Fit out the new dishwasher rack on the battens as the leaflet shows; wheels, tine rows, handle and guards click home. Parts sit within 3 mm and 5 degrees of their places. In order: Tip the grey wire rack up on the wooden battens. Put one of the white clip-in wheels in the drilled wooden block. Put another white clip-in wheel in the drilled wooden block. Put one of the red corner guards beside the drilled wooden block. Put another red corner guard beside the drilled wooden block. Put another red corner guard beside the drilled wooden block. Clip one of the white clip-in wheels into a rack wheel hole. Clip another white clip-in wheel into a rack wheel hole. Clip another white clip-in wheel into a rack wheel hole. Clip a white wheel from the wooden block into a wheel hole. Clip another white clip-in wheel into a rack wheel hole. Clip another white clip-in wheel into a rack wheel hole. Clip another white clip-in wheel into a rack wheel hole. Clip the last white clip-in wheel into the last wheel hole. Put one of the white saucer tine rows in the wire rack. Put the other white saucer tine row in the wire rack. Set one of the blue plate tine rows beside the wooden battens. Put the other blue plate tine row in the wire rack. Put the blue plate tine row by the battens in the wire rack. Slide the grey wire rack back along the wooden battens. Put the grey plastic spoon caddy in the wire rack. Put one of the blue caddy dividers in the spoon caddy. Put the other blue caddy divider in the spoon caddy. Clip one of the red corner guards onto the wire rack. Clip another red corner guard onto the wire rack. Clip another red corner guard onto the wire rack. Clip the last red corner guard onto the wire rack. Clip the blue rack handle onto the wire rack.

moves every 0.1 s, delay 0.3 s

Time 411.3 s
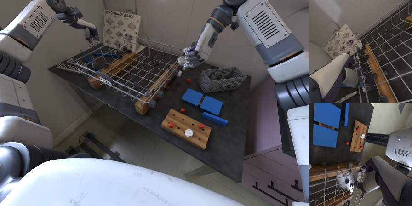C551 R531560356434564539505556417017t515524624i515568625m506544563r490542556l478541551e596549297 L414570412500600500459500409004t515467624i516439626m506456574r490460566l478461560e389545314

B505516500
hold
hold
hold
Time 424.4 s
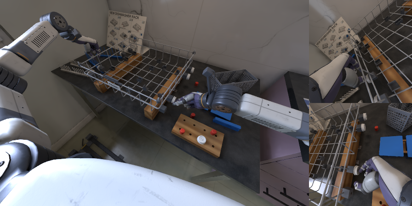C551 R527603333418556511544550574017t515524623i515569625m507544574r490540566l479539559e627568266 L409586408500600501449500414004t515467624i516439626m506456574r490460566l478461560e384552309

R488499503i500510501 L511501495
R485498504i500510502 L514501494
R483498505i500511502 L516501494t503502501
R482499505i501510503 L518501494t504503501i501505499
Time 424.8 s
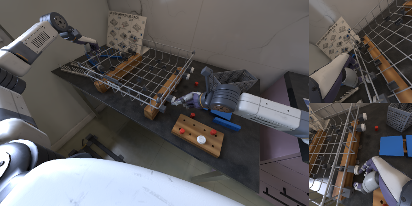C551 R526602333418556511545550574020t515521624i515568624m507543574r490540566l478539560e626567267 L409586408500600501450501413005t514467624i515437626m506456574r490460566l478461560e384552308

R480499506i501510503 L520501494t505503501i501507498
Ri502510503 Lt507503501i502508498
Lt508504501i502509498
Lt509504501i502510498
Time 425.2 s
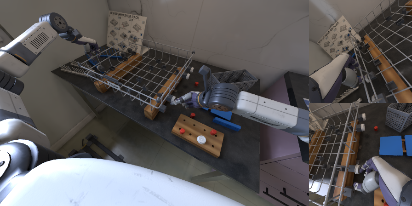C551 R526602333420558512548550572022t515520625i514572624m507543574r490540566l478539560e625566269 L409586407500600501453501412006t511466624i514433626m506456574r490460566l478461560e383552307

Ri503505502 L522502495i502510498
Ri504503502 L522502495t510504502i502511498
R487503503 L519502497
R491504501i505501501 L515502499t511504501i502511497
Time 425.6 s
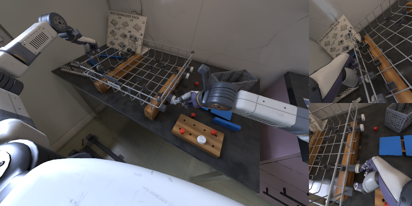C551 R525601334421559513549550571025t515520625i513577625m507543574r490540566l478539560e624566271 L409586407500600501454501411006t511466624i515435626m506456574r490460566l478461560e383552307

R499506499i505499501 L509501502
R506506497i505497500 L503501505500505501500t510501500
R509504496i504496500 L499501505t509499500i501505499
R509503497i501496499 L496500504t506497499i501501500
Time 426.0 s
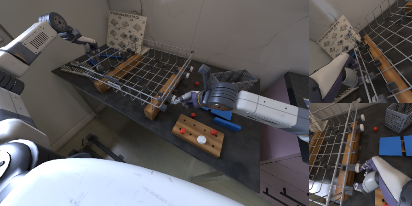C551 R526601334421559514549549572026t515520625i513579626m507543574r490540566l478539560e625566270 L409586407501600500453501412007t513469625i515438626m506456574r490460566l478461560e384552308

R506501498i498497499 L496500503t502496500i499496502
Ri497498499 Lt498496499i499493502
Lt493498500
L500500500t493499500i499496501
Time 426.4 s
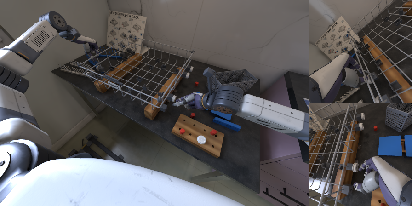C551 R528603332418556511544550574024t515520625i518575626m507543574r490540566l478539560e627567265 L408586409500600500449500414005t523471625i517446623m506456574r490460566l478461560e385552310

Lt495500500
hold
hold
R501501504t500498500i500502500
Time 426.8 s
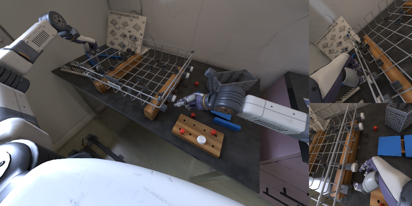C551 R529603332418556511544550574023t515520625i515573625m507543574r490540566l478539560e628567264 L408586409500600500449500414005t517468625i516440625m506456574r490460566l478461560e385552310

R502503507
R503505510t500498500i500502500
R503506513e497498505
R503506514
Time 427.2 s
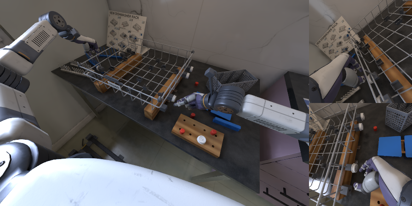C551 R529603333418556511544550574024t515519625i515574625m507543574r490540566l478539560e628567264 L407586409500600500449500414005t515468625i515439626m506456574r490460566l478461560e385552310

R502505514
R499504511
R495501508
R493500505
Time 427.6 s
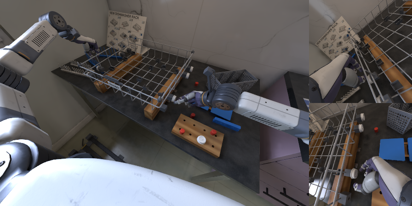C551 R530606338418556511544550575026t515518625i515576625m507543574r490540566l478539560e627567266 L407586409500600500449500414005t515468625i515439626m506456574r490460566l478461560e385552310

R495500503
R497500501
R499500500
hold
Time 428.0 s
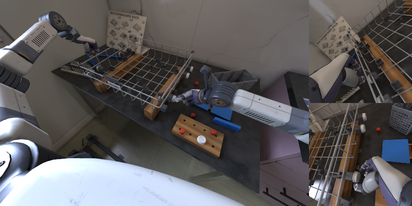C551 R528606341418556511544550574026t515518625i515576625m507543574r490540566l478539560e625568268 L407586409500600500449500414005t515468625i515439626m506456574r490460566l478461560e385552310

Rt500506500i500495500
hold
Rt500506500i500495500
Rt500500499i500495500
Rt500499500i500495500
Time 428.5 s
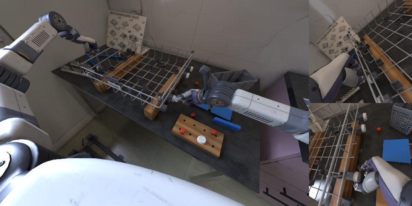C551 R528606341418556511544550574022t515521625i515573625m507543574r490540566l478539560e624568269 L407586409500600500449500414005t515468625i515439626m506456574r490460566l478461560e385552310

Ri500495500
Rt500504499i500497499l500500499
Rt501511498i501491498m500500498r500500497l500500498
Rt501517496i502485495m500500497l501500497
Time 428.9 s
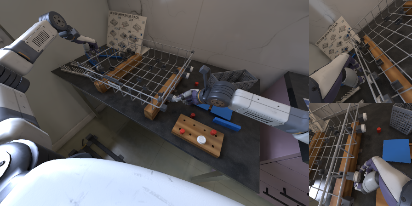C551 R528606341418556511544550574020t515521624i515568626m507543574r490540566l478539560e624568269 L408586409500600500449500414005t515468625i515439626m506456574r490460566l478461560e385552310

Rt501517496i502484495m500500497r500500497
Rt501518496i502483495m500500497r500500497l501501497
Rm500500497r500500497
Rm500500497r500500497l501500498
R502500499m500500497r500500497l500500498
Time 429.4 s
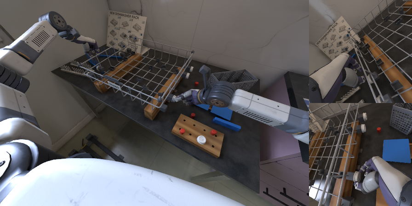C551 R528606341418556511544550574017t515523624i515567625m507543572r490540564l479539557e624569269 L408586409500600500449500414005t515468625i515439626m506456574r490460566l478461560e385552310

R503500499
R504500498t501517496i503483495m500500497r500501497l500500498
R505500498
Rm500500497l500501498
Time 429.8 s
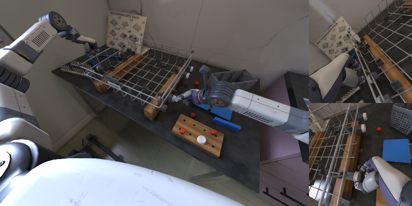C551 R528606341418556511544550575016t515524624i515567625m507544568r490540560l479540554e624568269 L408586409500600500449500414005t515468625i515439626m506456574r490460566l478461560e385552310

hold
Rm500501498r499501499
hold
Rt500513497i502487496r500501499l500501499
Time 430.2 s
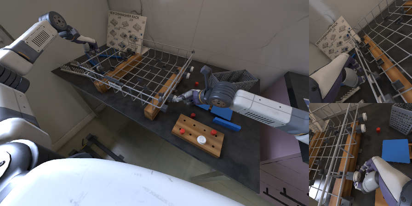C551 R529606341418556511544550575016t516524624i515567625m507544565r490541557l479540552e625568268 L408586409500600500449500414005t515468625i515439626m506456574r490460566l478461560e385552310

Rt500504499i501496499r501500500l500501500 L500496500
Rt500499500i500501500m500499501l500499500 L499491501
Rt500497500i500503500r500499501l500499501 L498486501
R501499499t500495500i500505500 L497484501
R499499499t499494500i499508500m500499505r499500503l500500503 L497485502
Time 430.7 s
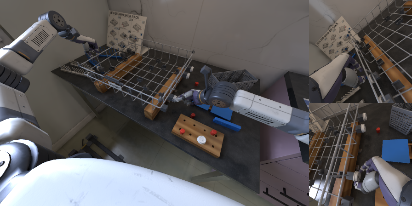C551 R529606341418556511544550575017t516523624i516567625m507545563r490542556l478542551e625568268 L407586409500600500449500414005t515468625i515439626m506456574r490460566l478461560e386552310

R499500499t499497500i499505500m500500506r500499503l501499503e499500501 L498489501e502492502
R501500498m500500506r499501505l501498504e502498498
R505499496m499501506r500499505l501499505 L499498500
R510497493 L500500500
